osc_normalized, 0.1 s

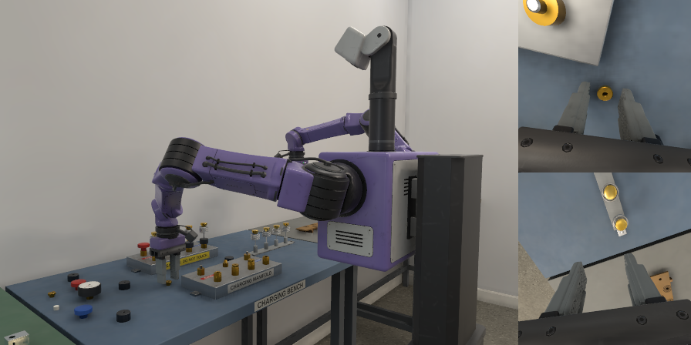R 577 -385 238, 0 0 -100, 98 -18 0, 50. L 587 245 25, 0 0 -100, -6 100 0, 38. Base. Camera -340 908 405, 65 -75 -6, -76 -65 0

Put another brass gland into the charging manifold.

[0.000, 0.000, 0.000, 0.000, 0.000, 0.000, -0.05, -0.001, -0.001, -0.002, 0.000, 0.000, 0.000, 0.20, 0.000, 0.000, 0.000]
